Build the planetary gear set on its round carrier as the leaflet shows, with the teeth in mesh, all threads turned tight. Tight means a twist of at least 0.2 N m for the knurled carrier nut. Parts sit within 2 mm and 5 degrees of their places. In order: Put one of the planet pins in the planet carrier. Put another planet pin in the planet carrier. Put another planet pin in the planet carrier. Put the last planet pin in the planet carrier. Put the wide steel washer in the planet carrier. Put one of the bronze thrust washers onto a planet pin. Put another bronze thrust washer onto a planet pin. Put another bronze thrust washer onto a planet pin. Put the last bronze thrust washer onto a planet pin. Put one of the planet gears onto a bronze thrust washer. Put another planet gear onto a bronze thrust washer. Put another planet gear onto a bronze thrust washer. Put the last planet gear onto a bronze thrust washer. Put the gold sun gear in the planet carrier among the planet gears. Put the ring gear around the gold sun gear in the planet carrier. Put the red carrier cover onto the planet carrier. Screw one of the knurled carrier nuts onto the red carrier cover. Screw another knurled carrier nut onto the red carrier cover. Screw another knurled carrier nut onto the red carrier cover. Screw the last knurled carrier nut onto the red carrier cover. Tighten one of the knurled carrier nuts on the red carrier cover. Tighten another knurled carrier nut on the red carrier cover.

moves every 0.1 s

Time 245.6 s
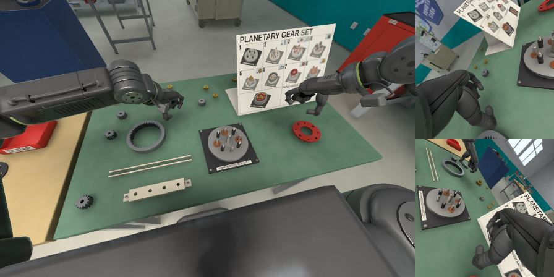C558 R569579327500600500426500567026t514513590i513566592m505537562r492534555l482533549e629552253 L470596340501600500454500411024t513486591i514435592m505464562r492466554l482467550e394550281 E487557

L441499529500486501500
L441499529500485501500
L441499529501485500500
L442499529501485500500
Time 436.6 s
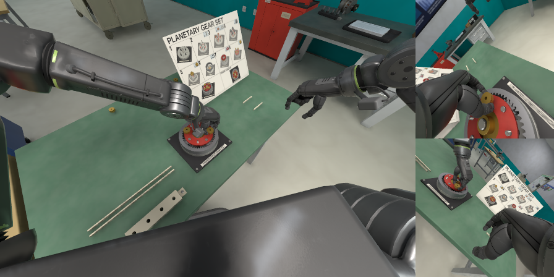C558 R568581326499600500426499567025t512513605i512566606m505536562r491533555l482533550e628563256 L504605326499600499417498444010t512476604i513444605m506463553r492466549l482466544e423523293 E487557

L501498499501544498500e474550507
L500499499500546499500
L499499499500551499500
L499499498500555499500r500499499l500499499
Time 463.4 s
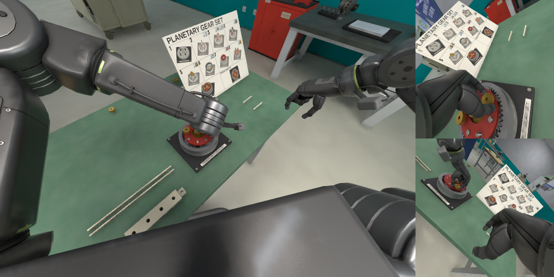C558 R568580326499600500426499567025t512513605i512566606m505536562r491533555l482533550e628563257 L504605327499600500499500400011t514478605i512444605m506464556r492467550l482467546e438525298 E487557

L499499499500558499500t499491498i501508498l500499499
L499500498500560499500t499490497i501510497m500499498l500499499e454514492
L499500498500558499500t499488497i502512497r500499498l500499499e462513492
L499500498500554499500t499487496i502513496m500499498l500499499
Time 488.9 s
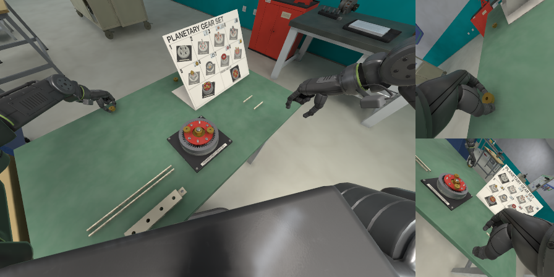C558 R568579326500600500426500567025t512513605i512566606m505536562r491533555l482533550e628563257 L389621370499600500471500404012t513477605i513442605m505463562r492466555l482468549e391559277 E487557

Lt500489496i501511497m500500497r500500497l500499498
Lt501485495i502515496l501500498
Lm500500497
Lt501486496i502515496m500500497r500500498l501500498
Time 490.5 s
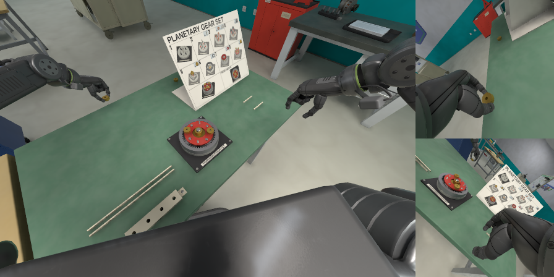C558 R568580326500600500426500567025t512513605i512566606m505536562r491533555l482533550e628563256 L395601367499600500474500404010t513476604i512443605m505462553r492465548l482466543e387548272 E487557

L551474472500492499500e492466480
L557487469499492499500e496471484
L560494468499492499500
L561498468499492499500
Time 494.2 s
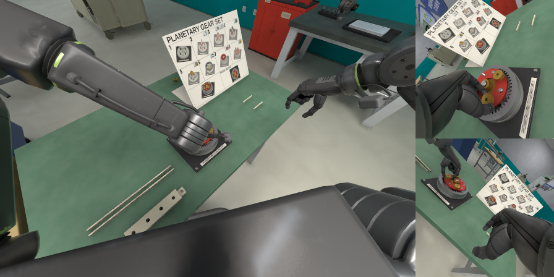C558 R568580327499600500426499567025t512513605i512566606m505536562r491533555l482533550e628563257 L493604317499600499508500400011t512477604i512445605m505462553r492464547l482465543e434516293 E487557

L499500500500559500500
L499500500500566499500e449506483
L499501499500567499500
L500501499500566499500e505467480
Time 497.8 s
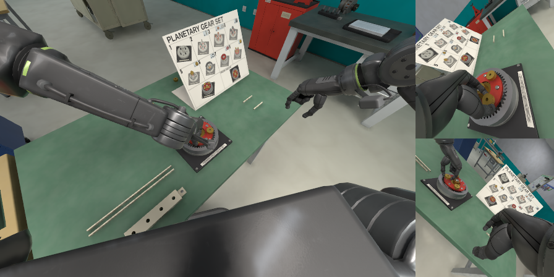C558 R568580326500600500426499567025t512513605i512566606m505536562r491533555l482533550e628563257 L493604317499600499467499406012t514479604i513447605m505463557r492466551l483467546e424518291 E487557

L500500498500567499500e476487481
L501500497500564499500m500500498r500500498l500500498e513462480
L500499499500554498500m500500498r500500498
L500497501501543498500e560454486
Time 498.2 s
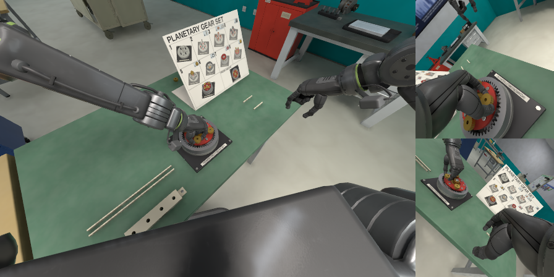C558 R568580327500600500426500567025t512513605i512566606m505536562r491533555l482533550e628563257 L494604316499600500412499452011t512479604i513447605m506463554r492466549l482467544e425508285 E488557

L500497502501536498500e545476494
L499498500500539499500t501484496m500499499r500499499l500499499e523496504
L498499499499549500500e508511512
L498499498500559501500e499524520
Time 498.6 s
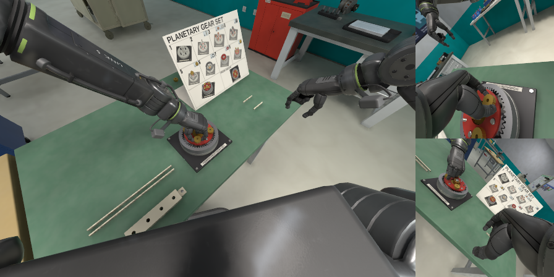C558 R568580327500600500426500567025t512513605i512566606m505536562r491533555l482533550e628563257 L494604317501600500400501503013t515481605i514449605m506462553r492465548l482466543e435504285 E487557

L499500498500565501500e494535525
L498500499500558501500t499483496m500500499r499499499l500499500e493538525
L497499500500537501500
L498499501500508501500t499490498i501508498e490514506
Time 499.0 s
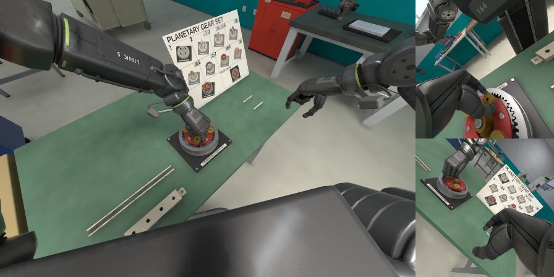C558 R568580326500600500426499567025t512513605i512566606m505536562r491533555l482533550e628563257 L493604316500600500419500559012t515479605i514447606m506462552r491465547l482465543e433515292 E487557

L499499501500475501500t499500500i500503500m500500501r501501500l500501500e478502495
L499500501500451500500t500503500i500501500m500500501
L499499500501438500500t500503500i500500499
L499499500500434500500t500503500i500500499
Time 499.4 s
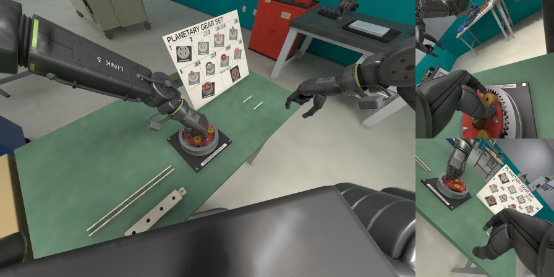C558 R568580327500600500426500567025t512513605i512566606m505536562r491533555l482533550e628563257 L494604317499600500400499507016t515483605i514445606m506462553r492466547l482466543e427512289 E487557

L499499500500433500500t500503500i500499499
L498499500501433500500t500502500
L498499499501433500500t501500500
L497499500501433500500t499498500i499496500m500501504r500501502l501500503e533484493
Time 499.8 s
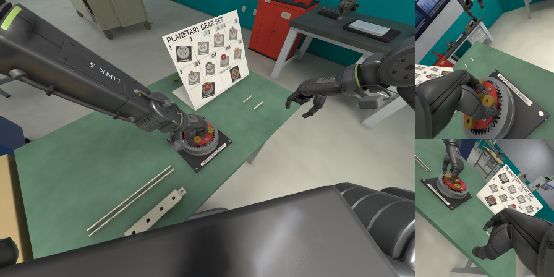C558 R568580327500600500426500567025t512513605i512566606m505536562r491533555l482533550e628563257 L494604317500600499426500432018t515484605i514445605m506462553r492466547l482466543e434502282 E487557

L497500500501433500500t498497500m500500505r499500504e523499504
L496501499500433501500t498494500i499503500m500501508r499500508l501501507e511516516
L496501497500433501500t499498500i500504500e505531528
L497501496499441502500r500500504e503537530
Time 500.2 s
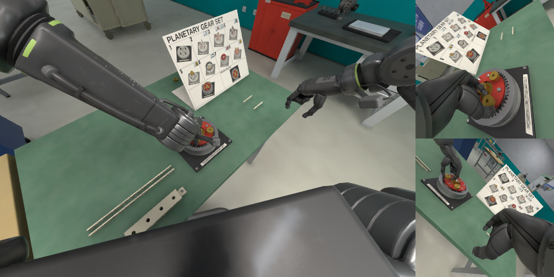C558 R568580327500600500426500567025t512513605i512566606m505536562r491533555l482533550e628563257 L493604318501600500499500400016t512483605i513445605m506464561r492466555l483468550e439505286 E487557

L498500496499462502500i500505500l500500501e503528522
hold
Lt500496499i500502499
Lt501490498i501507497m500500499r500500499l500500498
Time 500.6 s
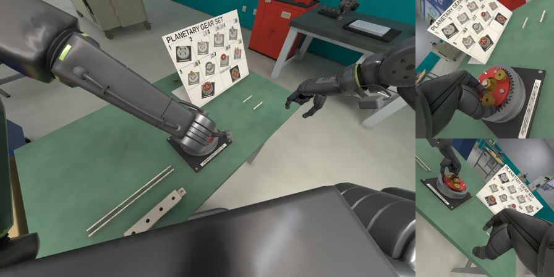C558 R568580326500600500426499567025t512513605i512566606m505536562r491533555l482533550e628563257 L492604317499600499522499402014t512481604i513445606m506464562r492466555l482468550e439512291 E487557

Lt501485496i502513495m500500497r500500497
L500500499500509500500t501485496i502515495l501500498
L500500499500529499500m500500497l501500498e462518503
L500499499500550499500t501491498i502511497m500500497r500500498l501500498e433537502
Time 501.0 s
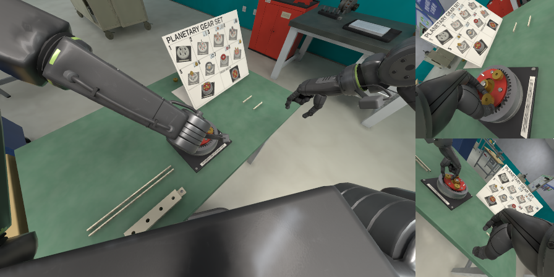C558 R568580327499600500426499567025t512513605i512566606m505536562r491533555l482533550e627563257 L492604317499600499502499400011t512478604i513446605m506463559r492466552l483467548e435513292 E487557

L499500499500562499500t500496499i501507498r500500498l500500498
L499500499501565499500t501494499i501508498m500500497r500500498l500500498
L500500498500567500500t500492498i501510497r500500498l500500498e475489481
L501500497500564499500t499490498i502511497m500500498r500500498e515459480
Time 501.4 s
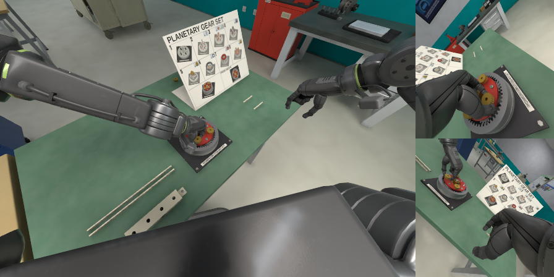C558 R568580326500600500426499567025t512513605i512566606m505536562r491533555l482533550e628563257 L493605316498600499430498429011t513478604i513445605m506463555r492466550l483467545e416520288 E487557

L501499500501554498500t499489498i502513496m500500498r500500498l500499498
L500497502502544497500t501489497i503515495r500499498e569447485
L499496503501539498500t503487497m500499498e548473495
L498498499499546500500t501484496i502511497l500499499e522500507
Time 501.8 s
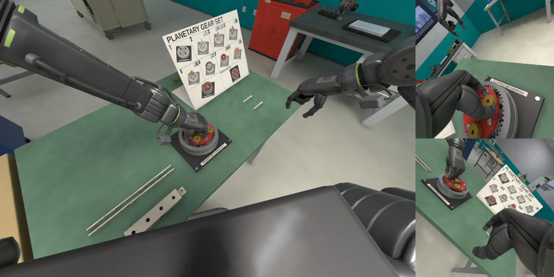C558 R568580327499600500426499567025t512513605i512566606m505536562r491533555l482533550e628563257 L494604317501600502402502478013t514482605i514450604m506463553r492465548l482466544e433503284 E487557

L497500498498555502500t499482496i501508498r499499499e506516516
L498500498499562502500i501509497e498529522
L498499499500564502500e494539526
L497500500500547502500
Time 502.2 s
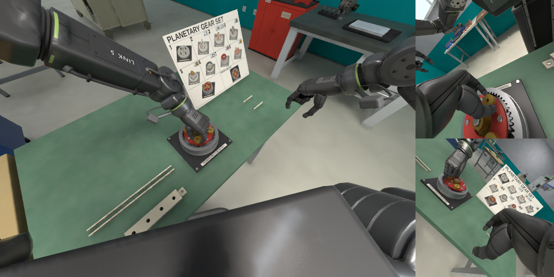C558 R568580327500600500426500567025t512513605i512566606m505536562r491533555l482533550e628563257 L494604316501600500413501549013t514481605i514448605m506462553r491465547l482466543e434511290 E487557

Lt499486497i501509497r500499500l500499500e496520512
L499500501500490501500t499496499i500505499e484508501
L500500500500462500500t499503500i500502500r500501500l500501500
L500499500500443500500t500503500i501501500r500501500l500501500
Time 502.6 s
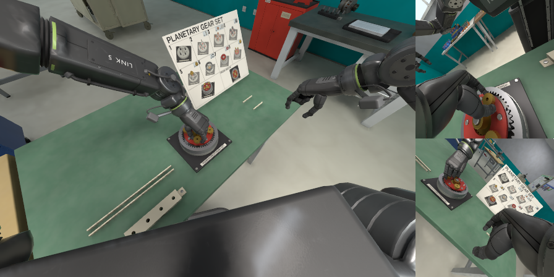C558 R568580327500600500426499567025t512513605i512566606m505536562r491533555l482533550e628563257 L493604317500600500407500536014t514481604i513446606m506462553r491465547l482466543e429516291 E487557

L499499500500435500500t500503500i500500499
L499499500500433500500t501503500i501499499
L498499500500433500500i500499500
L498499500501433500500
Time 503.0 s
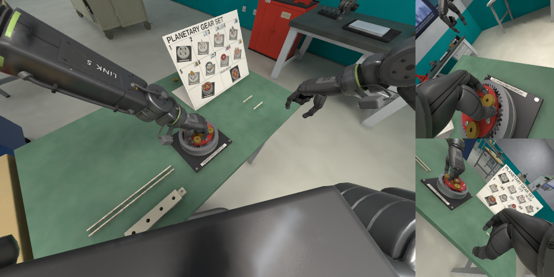C558 R568580327500600500426500567025t512513605i512566606m505536562r491533555l482533550e628563257 L494604317500600499409500458018t514484605i514445605m506462553r491465547l481466543e429505284 E487557

L498499500501433500500t500499500i500497500m500501502r500500501l501500501
L498499500501432500500t499498500i499497500m500501506r500499504e531490498
L497500499501432501500t498497500i499501500m499501510r500501508l501501507e518507510
L496501498500432501500t498499500i499503500e507524522
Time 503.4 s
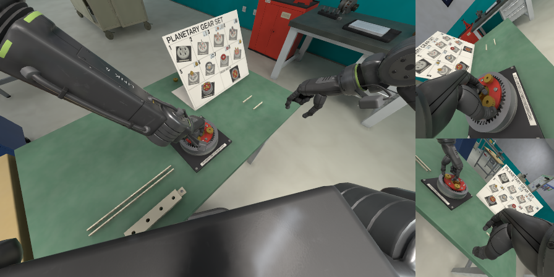C558 R568580327500600500426499567025t512513605i512566606m505536562r491533555l482533550e628563257 L493604318501600500469501405018t513484605i513443605m505464560r492466553l482467547e438501283 E487557

L496501497499435501500i500504500e504537531
L497500496499452501500t500499500i500505500e503533526
L498500496499474502500i500504500e503521516
L499500497500490501500t500498500i500501500
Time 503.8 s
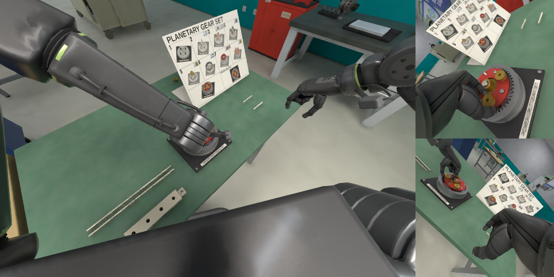C558 R568580326500600500426500567025t512513605i512566606m505536562r491533555l482533550e628563257 L492604317500600499521500402015t512483605i513446606m505464563r492466555l482467550e439511291 E487557

Lt501494499i501504498m500500499r500500499l500500499
Lt501489498i501510497m500500497r500500498l500500498
L500500498500502500500t501485496i502515495
L500500498500519500500i502515495m500500497r500500497l501500498e479509501
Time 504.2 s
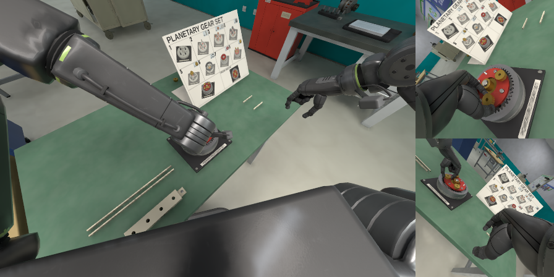C558 R568580326500600500426499567025t512513605i512566606m505536562r491533555l482533550e628563257 L493604317500600500520500402012t512479604i513446605m505464560r492466554l482467548e439512291 E488557

L500500499500540500500t501486497i502516495m500500497l501500498e450523501
L499500499500557500500t501489497i502515495r500500498
L499500499500564500500t502487497i503516495m500500497r500500498l500500498
L499500498500567500500t501486497r500500498l500500498e464496482
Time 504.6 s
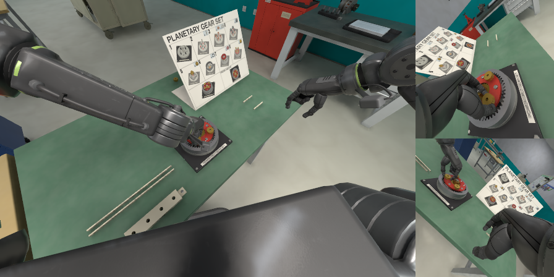C558 R568579326500600500426499567025t512513605i512566606m505536562r491533555l482533550e628563257 L493604317499600499455499411011t514479604i513447605m505463557r492466551l482467546e422518290 E488557

L501500497500567499500t499487497m500500497r500500498e499471481
L501500498500563498500r500500498l500500498
L501498501501557497500e561453486
L500497501501554498500t502487497m500499498r500499498l500499499e549476496
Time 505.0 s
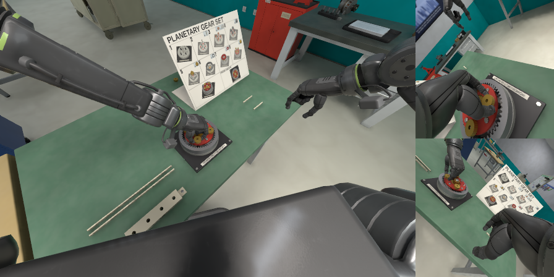C558 R568580327500600500426499567025t512513605i512566606m505536562r491533555l482533550e628563257 L494604317501600501406501465013t513482605i514449605m505463554r492467549l482467544e429505284 E487557

L499498499500558500500t502484496i502512495l500499499e525502508
L497500498499562502500t500482496i501510497e506521519
L497500499499565502500e496534525
L497500500500559502500e493539526
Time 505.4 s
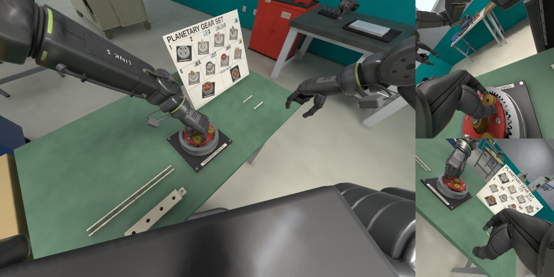C558 R568580327500600500426500567025t512513605i512566606m505536562r491533555l482533550e628563257 L494604316501600500408501539013t514481605i514449605m505462553r492466548l482466543e434509288 E487557

L497500501500539501500
L498500501500512501500t499490498i501508497r500499500l500499500e492515508
L499500501500478501500t499499500i500503499r500499500l500499500e481503496
L499500501500453501500t499503500i500501499r500501500l500501500
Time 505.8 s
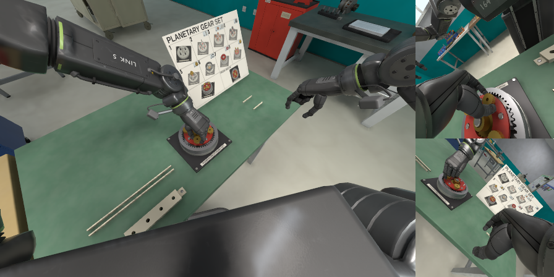C558 R568580327499600500426499567025t512513605i512566606m505536562r491533555l482533550e628563257 L493604316499600500411499546013t514480605i513446606m505462553r492465548l482465543e430516292 E487557

L499499501500438500500t500503500i500501500r500501500l500501500
L499499500500434499500t500504500i500500499
L499499500501432499500t500504500i500499500
L498499500501432500500t500503500i500498500
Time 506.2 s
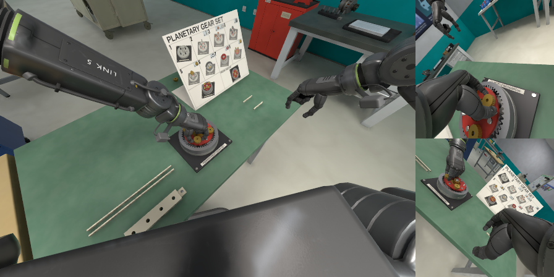C558 R568580327500600500426500567025t512513605i512566606m505536562r491533555l482533550e628563257 L494604317500600500405500469018t514485605i513445605m505462553r492466548l482466543e428507285 E487557

L498499500501432500500t500500499i500497500m500500501r500500501l500500501
L498499500500432500500t500497500i500496500m500501504r500500503l500500502e536482493
L497499500501432500500t499496500m500501506r500501503e526496503
L496500500500433501500t499496500i500505500m500501508r500500507l501501506e514513515
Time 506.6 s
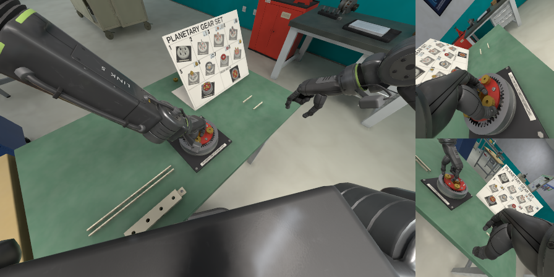C558 R568580327500600500426499567025t512513605i512566606m505536562r491533555l482533550e628563257 L493604318501600500458501409018t513483605i513441605m505464558r492467551l481466545e438501282 E487557

L495501498500433501500t499499500i500505500e505530527
L496501497499439502500i500506500e503538531
L498500496499459502500i500506500e503530523
Li500506500
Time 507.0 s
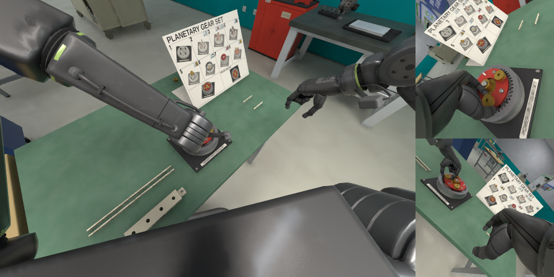C558 R568580327500600500426500567025t512513605i512566606m505536562r491533555l482533550e628563257 L493604317500600499520499402015t513483605i513446606m505464562r492466556l482467550e439511291 E487557

Lt500494499i500506498r500500499
Lt501489498i502511496m500500498r500500498l500500498
Lt501484496i503516493m500500497r500500497
L499500498500507500500l501500498
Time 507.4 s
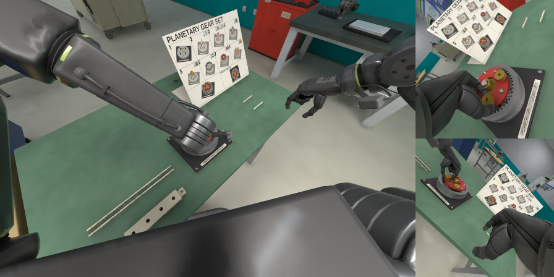C558 R568580326500600500426499567025t512513605i512566606m505536562r491533555l482533550e628563257 L493604317500600499521499402011t513479604i513446606m505464560r492466554l482467548e439512291 E487557

L499500498500527500500t501487497m500500497r500500498l501500498e466516502
L499500499500547500500t501488497i502516495m500500497r500500498e442526500
L499500499500561499500r500500498l500500498
L499500499500566499500m500500497r500500498l500500498e451508485
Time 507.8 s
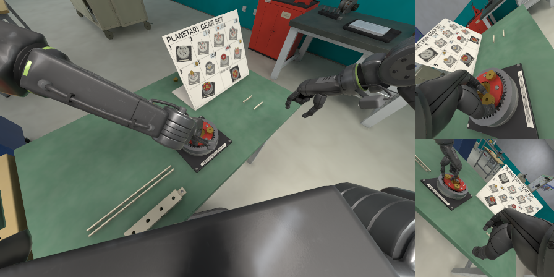C558 R568580326500600500426499567025t512513605i512566606m505536562r491533555l482533550e628563257 L493604317499600499467499406011t514479604i513447606m505464557r492466551l483467546e424518291 E487557

L500500498500567499500e476486481
L501500497500566499500m500500498r500500498l500500498e517459480
L501499499501561498500m500500498r500500498
L500497501501556497500e559460489
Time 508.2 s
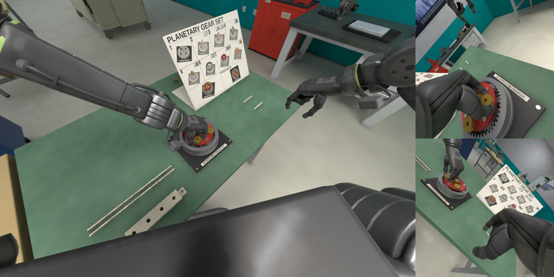C558 R568580327500600500426500567025t512513605i512566606m505536562r491533555l482533550e628563257 L494605317499600500410499456012t513481604i513448605m505463554r492466549l482467544e426507285 E488557

L499497501501555498500e538487501
L497499498499560501500t500484496i501510496m500499499r499499499l500499499e514511513
L496500498499564502500e500527522
L496500499500566502500e494538526
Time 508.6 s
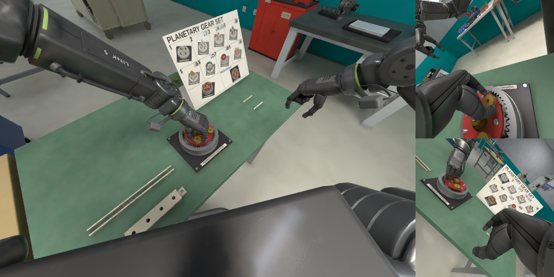C558 R568580327500600500426500567025t512513605i512566606m505536562r491533555l482533550e628563257 L494604316501600500404501528013t515482604i513449605m505463553r491466548l482466543e435507287 E487557

L496500500500552501500t498483496i502511496r500499499l500499499e494536523
L497500501500530501500t498485496i502511496l500499500e497523514
L498500501500498501500t499494499i501506498e487510503
L499500501500468501500t500502500i500502499r500501501l500501500e478497492
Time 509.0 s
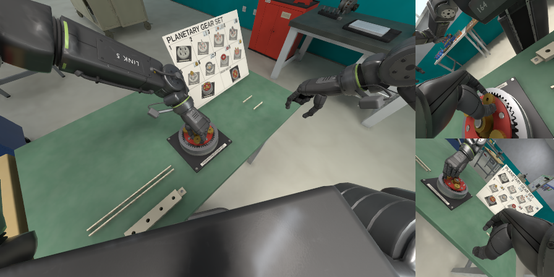C558 R568580327499600500426499567025t512513605i512566606m505536562r491533555l482533550e628563257 L493605316500600500415500553013t515480604i513447605m505463553r492465547l482465543e432516293 E487557

L499499501500446500500t500503500i500501499l500501500
L499499500500436500500t500504500i500501500
L499499500500433500500t500503500i500499500
L498499499501433500500
